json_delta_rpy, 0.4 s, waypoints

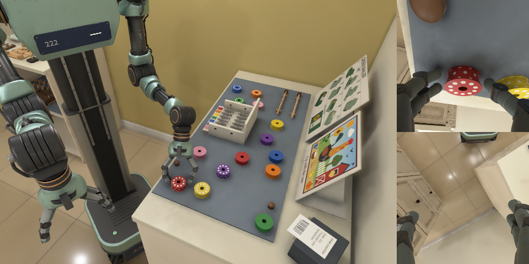R 602 -197 229, 0 0 -100, 0 100 0, 126, tips 0 -75 146, 12 74 147, -12 74 147. L 495 135 28, 37 -35 -86, 68 73 0, 61, tips 0 40 145, 12 -39 146, -12 -39 147. Base. Camera 1029 -156 782, -62 44 -66, 58 82 0

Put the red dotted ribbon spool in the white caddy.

{"right": {"position": {"x": -0.5, "y": -0.2, "z": 0.3}, "rotation": {"roll": 0.0, "pitch": -0.1, "yaw": 0.0}}, "left": {"position": {"x": -0.2, "y": 0.1, "z": -2.5}, "rotation": {"roll": 0.1, "pitch": 0.0, "yaw": 0.0}, "grip": 0.29, "thumb": {"thumb_x": 0.0, "thumb_y": -7.5, "thumb_z": -0.7}, "index": {"index_x": 0.0, "index_y": 4.5, "index_z": 0.0}, "middle": {"middle_x": 0.0, "middle_y": 6.9, "middle_z": -0.8}}, "base": {"forward": 0.0, "left": 0.1, "turn_left": 0.0}}
